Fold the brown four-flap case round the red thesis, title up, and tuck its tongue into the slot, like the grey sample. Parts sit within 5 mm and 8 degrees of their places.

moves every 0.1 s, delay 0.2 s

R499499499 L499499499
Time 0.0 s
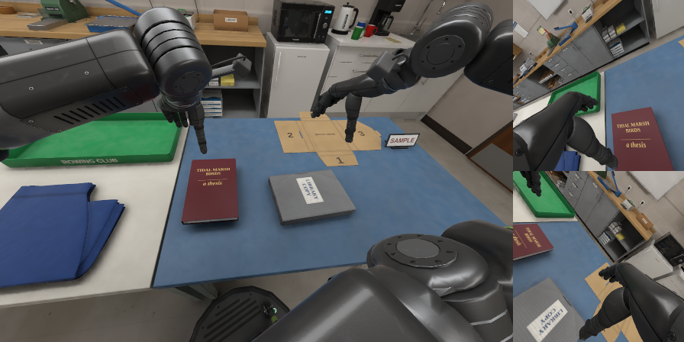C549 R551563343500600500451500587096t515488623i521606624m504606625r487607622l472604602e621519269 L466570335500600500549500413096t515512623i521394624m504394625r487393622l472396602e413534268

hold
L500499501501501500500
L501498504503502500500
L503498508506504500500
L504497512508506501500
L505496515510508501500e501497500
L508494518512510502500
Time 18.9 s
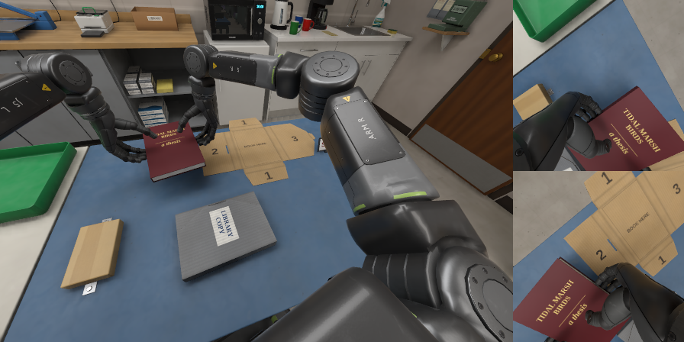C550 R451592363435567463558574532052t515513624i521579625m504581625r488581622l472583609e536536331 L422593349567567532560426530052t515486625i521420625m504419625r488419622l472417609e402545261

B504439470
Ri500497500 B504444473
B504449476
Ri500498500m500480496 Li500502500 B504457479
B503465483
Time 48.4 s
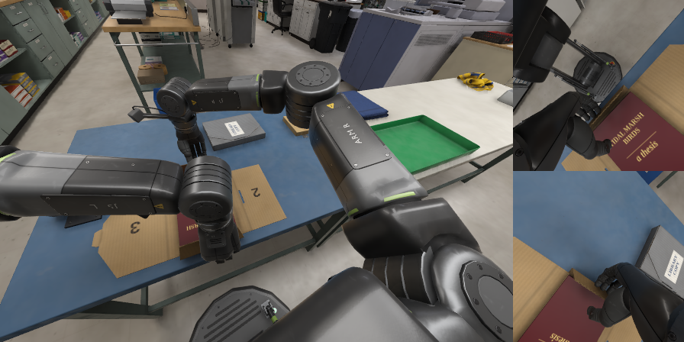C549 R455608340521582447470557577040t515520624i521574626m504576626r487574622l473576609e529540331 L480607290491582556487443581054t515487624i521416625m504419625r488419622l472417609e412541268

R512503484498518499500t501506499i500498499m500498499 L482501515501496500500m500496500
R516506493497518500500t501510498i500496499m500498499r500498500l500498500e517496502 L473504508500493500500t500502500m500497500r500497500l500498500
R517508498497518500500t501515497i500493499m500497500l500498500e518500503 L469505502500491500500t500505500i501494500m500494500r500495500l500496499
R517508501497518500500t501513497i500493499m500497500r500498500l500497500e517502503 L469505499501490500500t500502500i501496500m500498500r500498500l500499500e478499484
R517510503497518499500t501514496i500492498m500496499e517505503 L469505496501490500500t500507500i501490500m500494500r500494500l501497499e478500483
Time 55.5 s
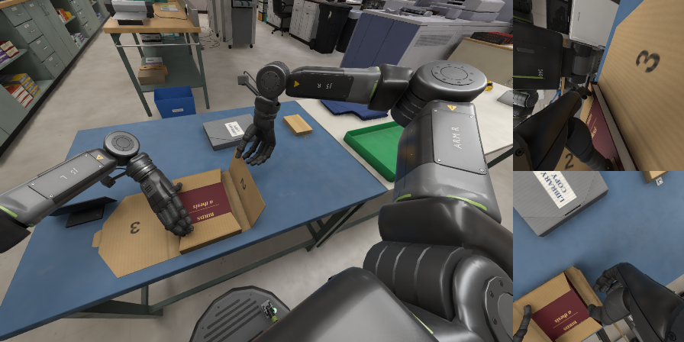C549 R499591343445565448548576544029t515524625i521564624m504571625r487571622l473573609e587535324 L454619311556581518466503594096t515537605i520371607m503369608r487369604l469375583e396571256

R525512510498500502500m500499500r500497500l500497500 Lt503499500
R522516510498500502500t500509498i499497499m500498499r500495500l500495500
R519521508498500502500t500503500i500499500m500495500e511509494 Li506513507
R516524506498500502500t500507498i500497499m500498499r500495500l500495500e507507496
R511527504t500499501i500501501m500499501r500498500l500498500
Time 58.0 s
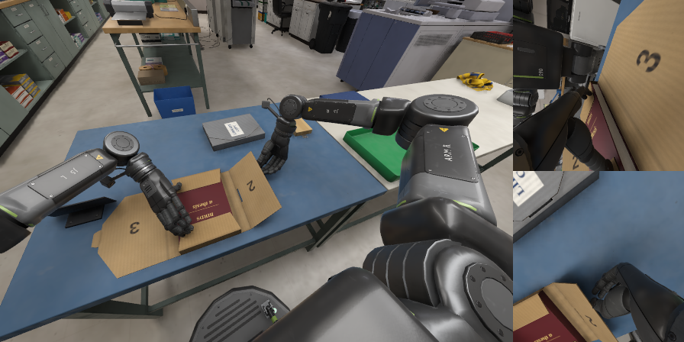C549 R507612349438551440537586535004t515537624i521556625m504556625r487557622l473559609e591547324 L454619311556581518465503594096t515537605i521371607m503369608r487369604l469375583e396571256

R473510500
R467506500
R465500499 Li506510507
R467494500500500500500
R470489501
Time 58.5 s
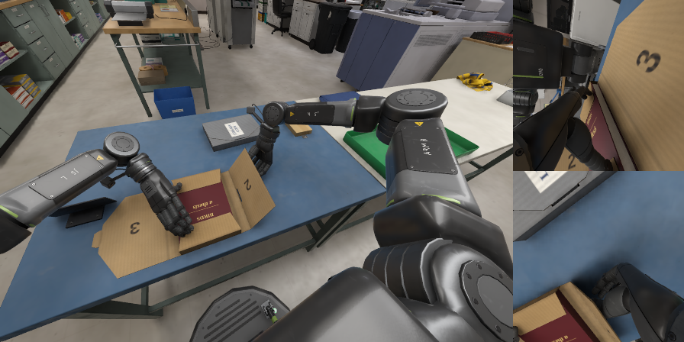C549 R494617347438550440536586535004t515537624i521556625m504556625r487557622l473559609e580547329 L454619311556581518465503594096t514537605i521371607m503369608r487369604l469375583e396572256

R472485499502500498500
R474483498504500496500t504497501
R475483497506499494500
R478489496508498493500 Lt503500500
R483495495510496491500t499500500e474482501
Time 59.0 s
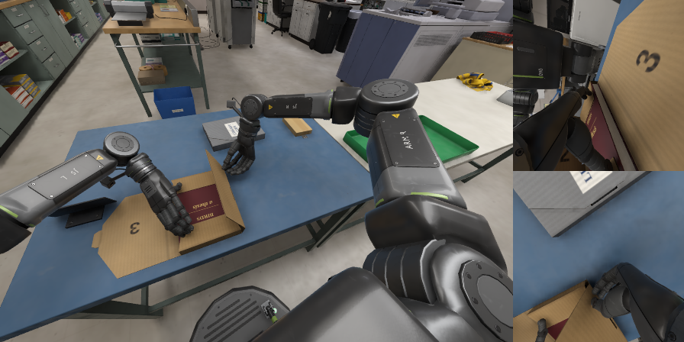C549 R479612347440553441538585537004t515537624i521557625m504556625r487557622l473559609e567544333 L454619311556581518465503594096t514537605i521370607m503369608r487369604l469375583e396571256

R489501496511495490500t499501500i501499501e474482500
R492504497512494489500
R495507497512493489500 Lt503499500i507511506
R497507497511494491500
R500508498508496493500i500503501 L501504499502502502500t501497503i502505503m501501501r500503503l501502503
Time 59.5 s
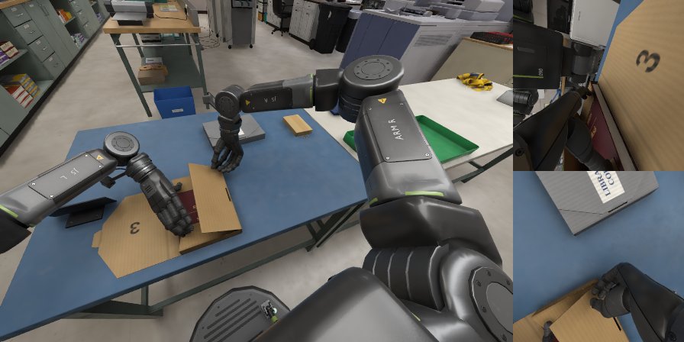C549 R472611346453571448547570553003t515537625i521554625m504556625r487557622l473559609e554536333 L454619311556581518465503594096t515537605i521370607m503369608r487369604l469375583e396571256

R503508500i500505501 L500496497501505505500t501492507i500506504m501503501
R504506500 L495488494501507507500t501484512i500510506m500506503r500506505l501504505
R504504500i500507501m500503502 L490482490503508508500t501475515i500513507m500508503
Ri501509502m500505503 L485480487504508508500t501475512i500512506m500507503r500504503l501503503
Ri501510503m500506504 L483479485505508508500t501479508i500510505m500506503r500503503l501503503
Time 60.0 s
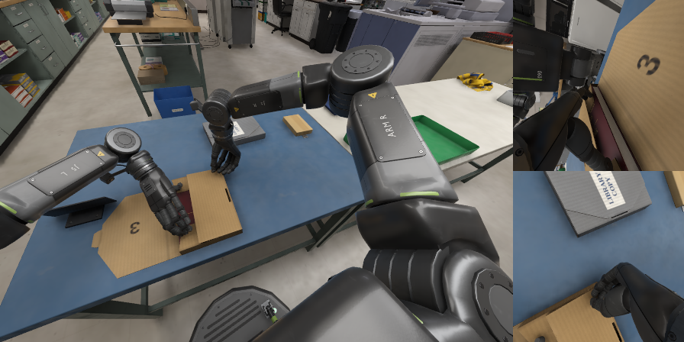C549 R472614346464581454550559564000t515537625i521551624m504553623r487557622l473559609e549533332 L453617309552584515470502595096t515531610i520376611m504372609r487373608l470377586e397569257

Ri501510503m500507504 L482481485505508508500t500517491i501491497m500496500r500502502
Ri501510504 L482484486505508507500t499518493i501493499m500500504r500505504l501503503
Ri501510503m499508503 L482486486505508507500t499512497i501500503m500506508r500506504l501507507
Ri500511503m499508503 L481488485506508507500t500497503i500509507m500511509r500506504l500509507
Rm499509504 L481490485507508507500t500492505i500512508m500512508r500509506l500510508
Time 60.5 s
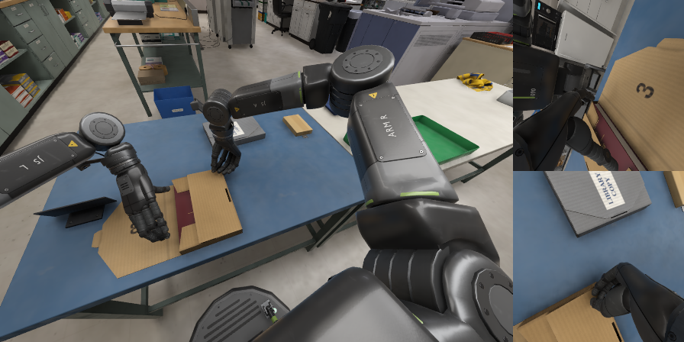C549 R472614346464581454550559564001t515537625i521553624m504553624r487557622l473559609e549533333 L444608303542589516484490598096t515522617i521380614m504376613r488378612l471382591e390560252

Ri501511503 L481492485507508507500t500493503i500502500m500502500r500507504l500504503
Ri501511503m499509504 L481493484506508507500t500490503i500505501m500503500r500507504l500503502
Ri501511503 L481495484506509506500t500504498i500506503m500505503l500504502
Rm500510503 L481496484507509506500t500500501i500508504m500511504r500507502l500504503
Ri501511503 L481498484508509505500t500496502i500508503m500511503r500505501
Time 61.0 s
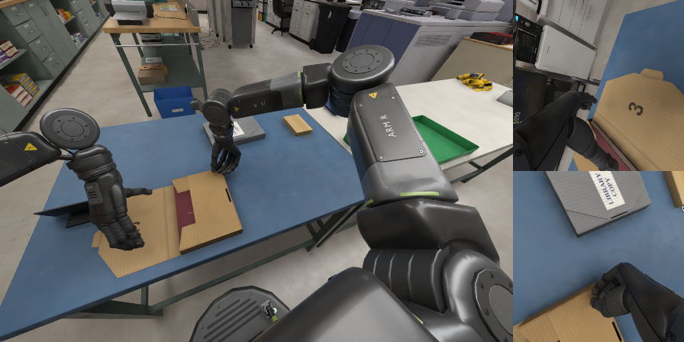C549 R472613346464581454550559564003t515537625i521555625m504554625r487557622l473559609e549533333 L434604295534592521500477597096t515515621i521390621m504387621r488389620l472393600e384554244

L480499484508509505500t500488504i500509502m500511501r500509501l500506503e487493475
Ri501512503m499510504 L480501484508509505500t500487502m500506500r500506500l501507504
L480502484508509505500t500492501i500505500m500505500r500510500l500506503
L480504484508509504500t500494500i500504500m500505500r500505500l500502501
Rm499510504 L480506484509510504500t500495500i500508499m500505500r500505500l500504502
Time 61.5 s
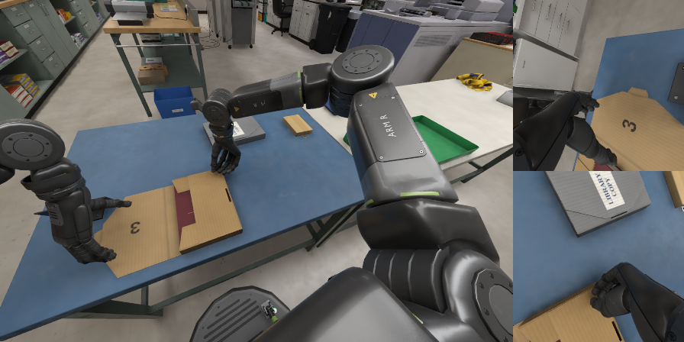C549 R472613346464581454550559564004t515537625i521556625m504556625r487557622l473559609e549533333 L423603288529591529518465592089t515506624i521402626m504402625r488400622l472400605e377551232

L481509485509510504500t500494500i500504500m500505500r500505500l500506503
Ri502512503 L484515487509510503500t500494500i500504500m500505500r500505500l500508503
L490520490509510503500t500495500i500505500m500505500r500505500l500507502
Rm499510504 L495521491509510502500t500495500i500508500m500509500r500505500l500505501
L498517492509510502500t500495500i500504500m500505500r500505500l500505500
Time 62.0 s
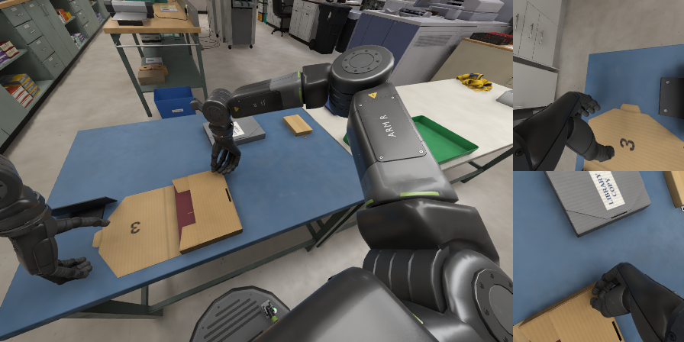C549 R472613346464581454550559564004t515537625i521556625m504556625r487557622l473559609e549533333 L413608280529587539536452580072t515497624i521410626m504410625r488409621l472409608e372554216

Rm499511504 L499512494507508502500t500495500i500505500m500505500r500505500l500505500
L500505498504504501500t500495500m500503500r500505500
Li500502500m500501500r500504500
L501499501500500500500t500489499i500505499m500503499
Lt500499500i500501500m500501500
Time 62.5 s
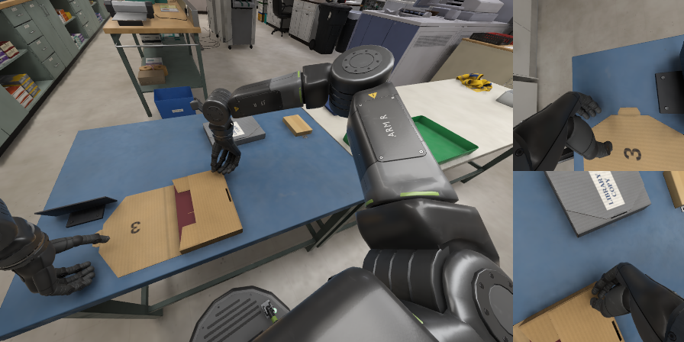C549 R472613347464581454550559564004t515537625i521556625m504556625r487557622l473559609e549533333 L411616277533583546549444567056t515490624i521419625m504418625r488416621l472417609e371557206

Lt500496500i500503500m500502500
Lt500504500i500498500m500500501
Lt500502500
L501500501i500498500
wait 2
L501499501
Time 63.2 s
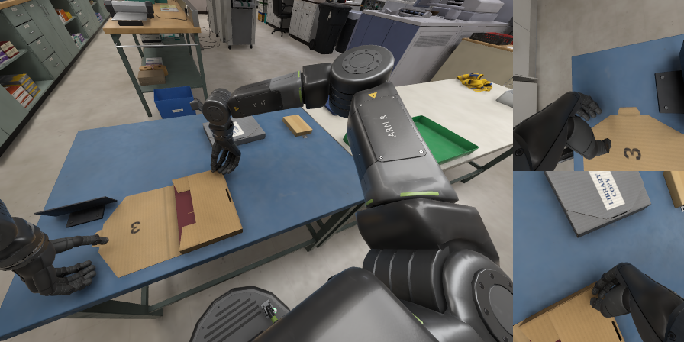C549 R472613346464581454550559564004t515537625i521556625m504556625r487557622l473559609e549533333 L411616277533583546549444567051t515486624i521420625m504420626r488419621l472418609e371557207

hold
L501500501
L504504504
L507508508
L509506511
Ri501512503 L510502512
Rm500511503 L508499509
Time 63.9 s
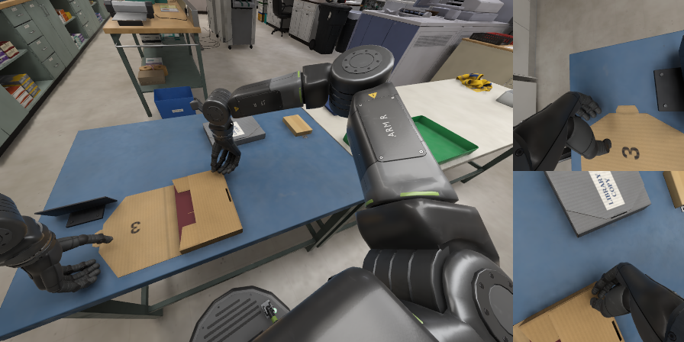C549 R472613347464581454550559564004t515537625i521556625m504556625r487557622l473559609e549533333 L412617279533583546549444567051t515486624i521420625m504420626r488419621l472418609e371558209

Ri501512502 L505496505501500499500m499499500
L503488502505500496500m499502500
Ri501511502 L502478499510500493500
L503467499513500490500m500506499
L507460500514501490500m500507499e497488468
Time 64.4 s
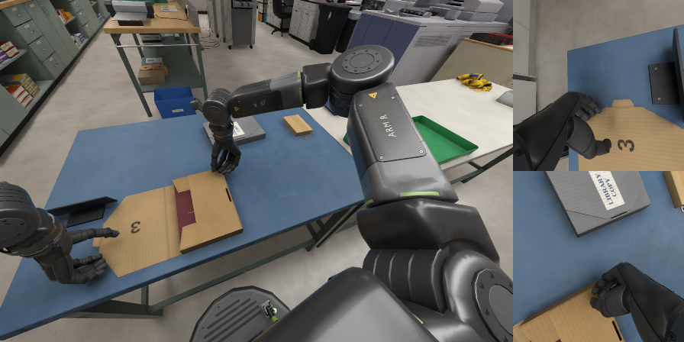C549 R472613346464581454550559564004t515537625i521557625m504557625r487557622l473559609e550533333 L414614282535580548547441565055t515486624i521418625m504415626r488419621l472418609e371558208

L513457503512503492500i500503500m500508499
Rm499509505 L518458506508505494500m500503500
L523461510504509496500i500507500m500499500
Ri501509503 L528465513502513498500i499508500
Rm499509504 L532469515500515500500i499509500
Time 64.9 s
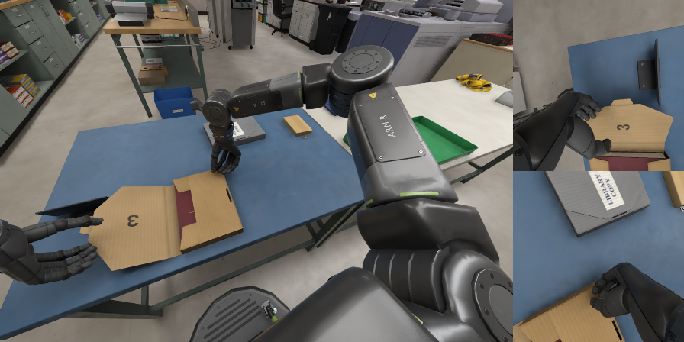C549 R472613347464581454550558564005t515537625i521558625m504557625r487557622l473559609e550534334 L418596282545566560541425552053t515486624i522415625m504422625r488419621l472418609e371553201

L528475515498515502500t500498500i500505500m500502500r500503500l500502500
L503482507496515504500t500499500i501501500m500500501
Rm499509503 L476490496494515507500t500492500i501502500m500502500r500506500l500506500
Ri501510502 L459503490494514509500t501481497i500508499m500505499e497497484
Rm499511503 L457518491494513510500t500497500i500505500m500505500r500504500
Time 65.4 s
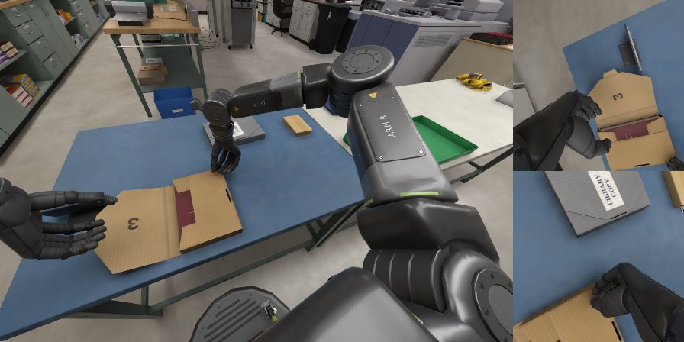C549 R472613347463581454550559564003t515537625i521556626m504555626r487557622l473559609e549533333 L428582287556569545554428543049t515485624i521422625m504421625r488421622l472419609e372547215

L459528496495512510500t500498500i500504500m500504500r500505500l500504500
L463534501495510510500t499501502i500503501m500504501r500505500l500505500
L471536507496508508500t500499500m500505500r500505500l500505500
L478534509498507506500t500497500i500504500m500505500r500504500l500504500
Rm500510504 L488521507t500497499m500501499
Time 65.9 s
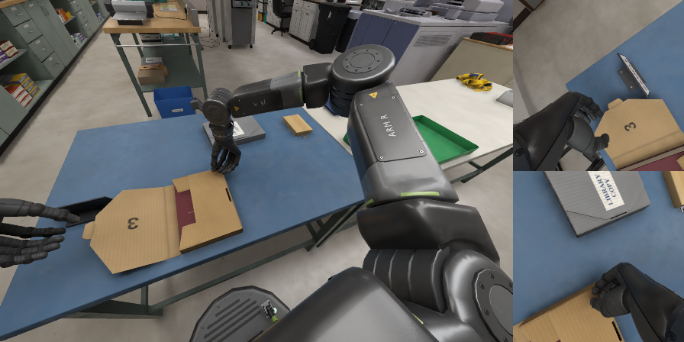C549 R472613347464581454550559564004t515537625i521556625m504556625r487557622l473559609e550533333 L406594283551583524575443535033t515476624i521429625m504428625r488429622l472427609e371550210

L496508503500502502500t501489498i500506499m500502499
Lt500501500i500501500m500500501
L502499500t500495499i500504499m500503500
Lt499505501i500498500m500501500
Ri500509503 Lm500501500
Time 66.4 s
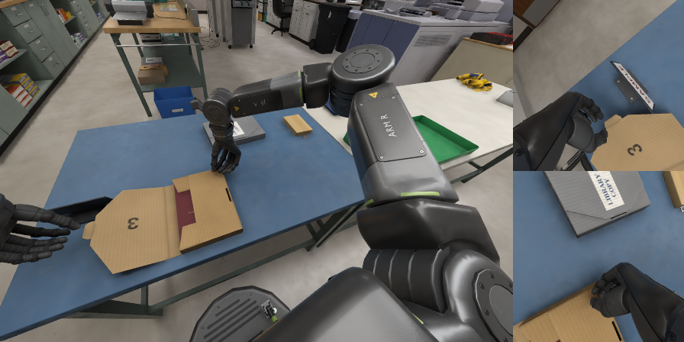C549 R472613347464581454550558564004t515537625i521557625m504556625r487557622l473559609e550533333 L401602285549585520579447531021t516469623i521434625m504431625r488432621l472430609e371552210

Li500498501
L501498500
Rm499510504
hold
hold
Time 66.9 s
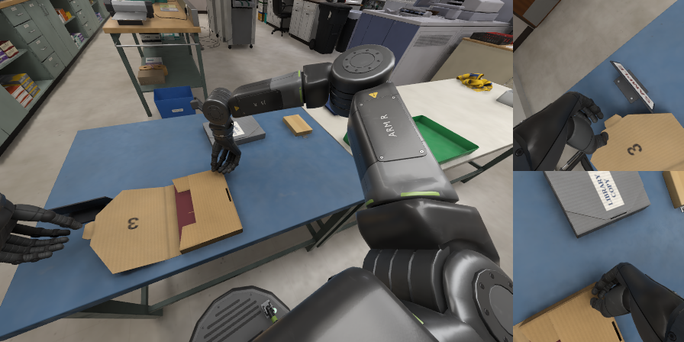C549 R472613347464581454550558564004t515537625i521556626m504556625r487557622l473559609e550533333 L401601285549585520579447531026t515474624i521433626m504432625r488432621l472430609e371552210

Ri501510502 L498518507
L495535512499500502500
L496541510
L498533506499499503500
Ri501510502 L502522502499499504500
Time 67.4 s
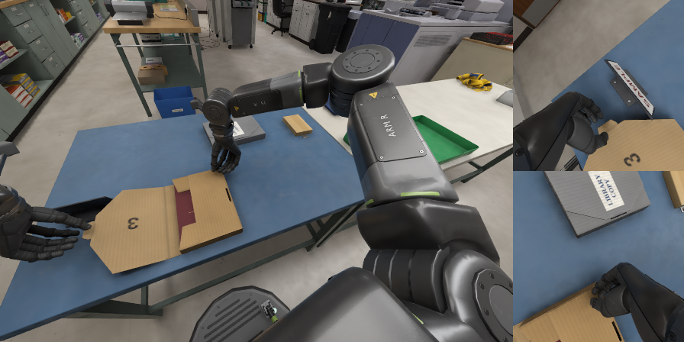C549 R472613347464581454550558564004t515537625i521556626m504556625r487557622l473559609e550533333 L400610288548586519580448531026t515474624i521433626m504432625r488432621l472430609e371555212

L505512502499500505500i500499500m500499500r500499500l501499500
Rm500510503 L508504503498500507500
L510500503496500509500t500502501i500498500m500498500r500498500l500498500e505495520
Ri501509502 L511499504496500510500m500499500e506494523
L511499504496500511500
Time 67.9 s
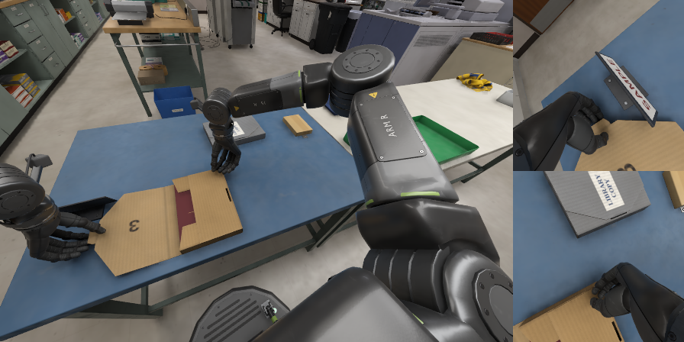C549 R472613347464581454550558564004t515537625i521557625m504556625r487557622l473559609e550533333 L401619290540590517584456533027t515474624i521432625m504432625r488432622l473429609e373559217

L511500503494500514500
Rm499510504 L511500504493500517500t501502500i500498500m500498500r500498500l500498500e515490537
L512501504492500519500i500498500e519482541
L512501505493500518500t501503499e523478542
L511500504494500514500e521482534
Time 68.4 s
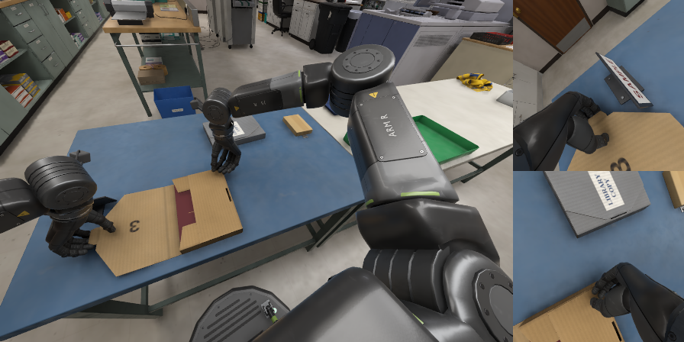C549 R472613347464581454550558564004t515537625i521557625m504556625r487557622l473559609e550533333 L405620291517598507591482537032t515476625i521428626m504430625r488429622l472427609e377556232

L510499504496500510500t500505499i500500499m500500499r500499500l500498500e517488525
L511499504t500508501i500500499m500500499e513490517
L511501504l500498500e510492512
Ri501508503 L509502503500500499500t500506501e506495507
L506505501500500498500t500497500r500504500l500503500e503497504
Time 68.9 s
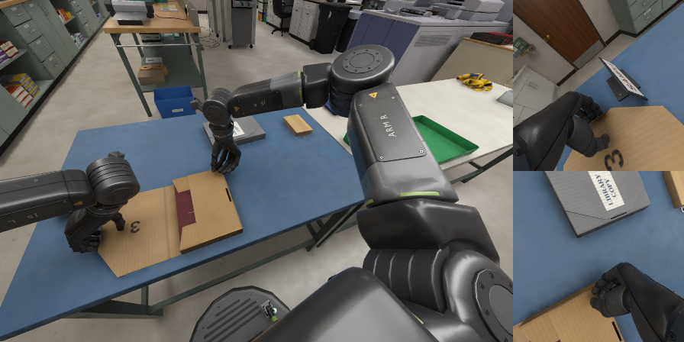C549 R472613347464581454550558564004t515537625i521557625m504556625r487557622l473559609e549533333 L409620293498600500593502537041t515480624i521424625m504424626r488426622l472425609e386548247

Lt500491499i500503500r500501500l500499500e502496502
Rm499510504 L502503500t501489499m500504500l500499500
Lt501491499i500503500r500498500e501497501
Rm499510504 L502502499501500498500t500504501i500500501
L504496494501500497500t499507501e497489494
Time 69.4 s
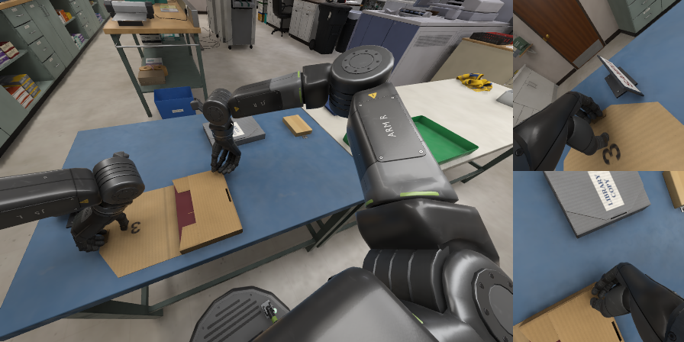C549 R472613347464581454550558564004t515537625i521556626m504557625r487557622l473559609e549533333 L410621294499600500593501537033t516473623i521427625m504424625r488427622l472424609e388544249

L505488486502500494500m501505500e491487485
Ri501510502 L505481475504500490500m500502500e482487470
L503481468505500486500i500500499e474493456
L493489474506500484500m500499500e473498449
L483501485506500484500
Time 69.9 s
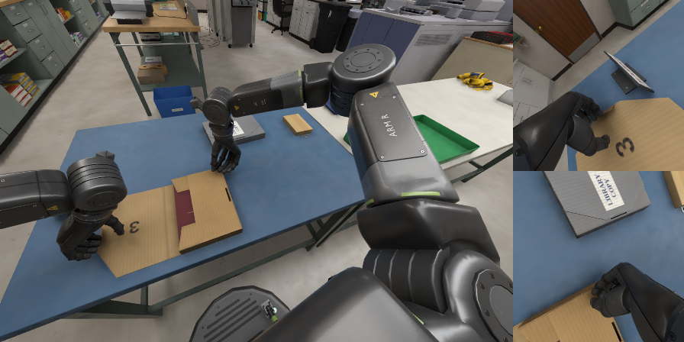C549 R472613346464581454550559564004t515537625i521556626m504556625r487557622l473559609e549533332 L413615286509600504593490537037t515479624i521427626m504428625r488426622l472424609e385539242

Ri501510502 L483510494506500484500
L490515499506500485500e487519468
L497511501504500491500e492516481
Ri501509502
L501499500500500500500
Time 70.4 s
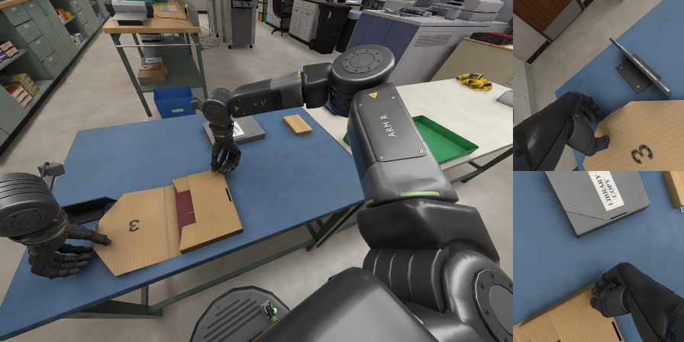C549 R472613347464581454550558564005t515537625i521557625m504557625r487557622l473559609e550533333 L408619282535592515586462534038t515480624i521427625m504427625r488426622l472424609e374544220

hold
hold
Ri501508502m500510505
hold
L501500499
Rm500510504
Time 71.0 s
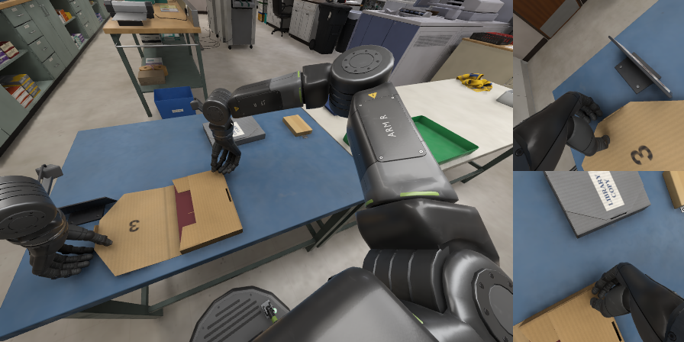C549 R472613347464581454550558564005t515537625i521557625m504556625r487557622l473559609e549533333 L408619282536592515586461534038t515480624i521427625m504427625r488426622l472424609e373546219

hold
hold
R504506499m499510503 L502500501503500492500t500496500i500504500m500504500r500504500l500504500
R505506499 L504501501505500485500t500495499i500501500m500501499r500506500l500506500
Ri500508502 L505499501506500484500t500498500m500502500r500502500l500502500
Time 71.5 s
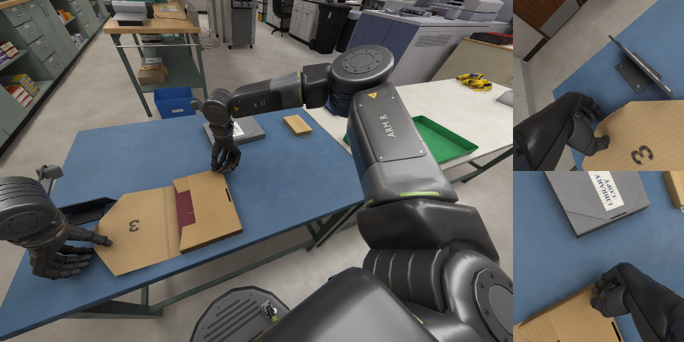C549 R472613347464581454550558564004t515537625i521557625m504556626r487557622l473559609e549533333 L408619282537592515585460534038t515479624i521427625m504427625r488426622l472424609e373546219

Rm499511504 L506496502506500486500t500494500i500504500m500506500r500505500l500505500
L505488502506500487500t500492500i500510500m500510500r500506500l500505500
L503479501505500489500t500497500i500502500m500500499r500504500l501504500
L507467502503500492500t501492498i500504499m500501499r500505500l501505500
L515460505t500498500i500503500m500504500r500505500l500505500
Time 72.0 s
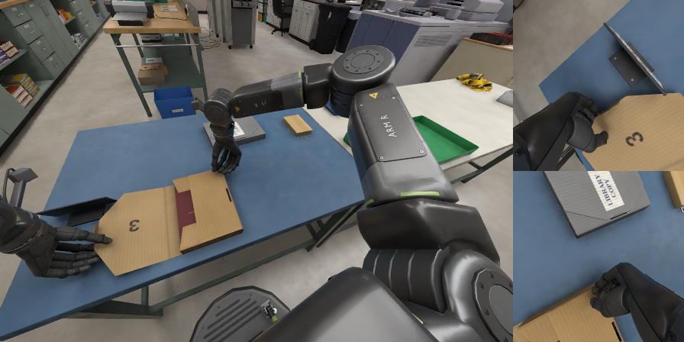C549 R473613347463581454550559564004t515537625i521557625m504556625r487557622l473559609e550533333 L411616283559577524572436528020t515471624i521435625m504436625r488435622l472432609e371549208

Ri500507503 L525456509499500502500i500506501m500508501r500506500l500505500e505476520
R505506499 L529460511498500506500t499500501i500503501m500504501r500506500l500506500
L520475508498500505500t500497500i500505500m500505500r500501499l500506500
Li500506500m500505500l500506500
Lt500496500i500506500m500505500l500506500
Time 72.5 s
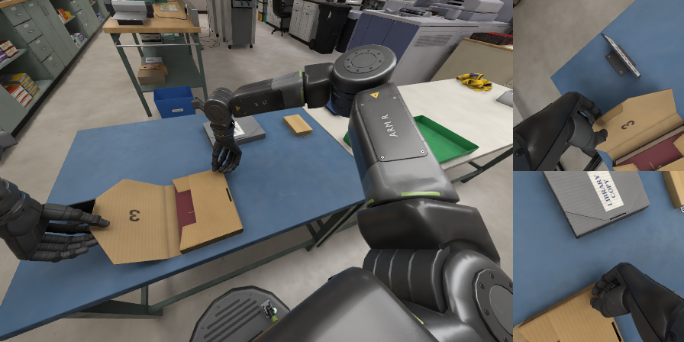C549 R473613347463581454550559564004t515537625i521555626m504556625r487557622l473559609e550533333 L421596287559577524572437528013t515467624i521440626m504440625r488442622l472441609e373539214

Ri501509501m499511503 L500500499500500500500t500497501i500506500m500500499r500499500
Lt500497500i500506499
Lt500495500i500502499m500498500
Lt500494500
Rm500511504 Lt500498500i500501500m500499501r500499500l500501500
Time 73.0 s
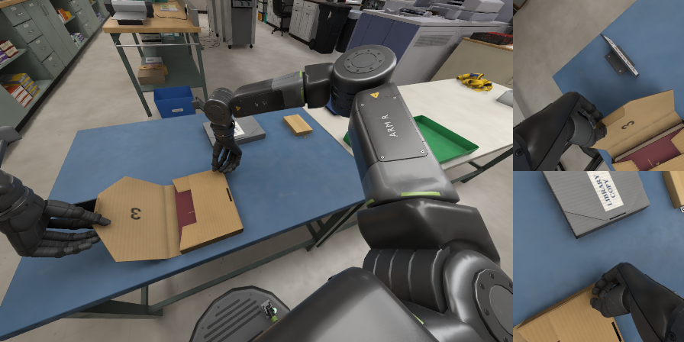C549 R473613347463581454550559564004t515537625i521556625m504556625r487557622l473559609e550533333 L421596287559578524572437529003t515463625i521447626m504442625r488440621l472447609e373539214

Lt500498499i499505499m500501500
Rm500511505 Lt500495497i499509497m500502499r500501500
Lt501491496i499509496r500501500
Rm499511505 Li499508497m500502499
Lt501490496m500502499l500501500
Lt501491497r500501500
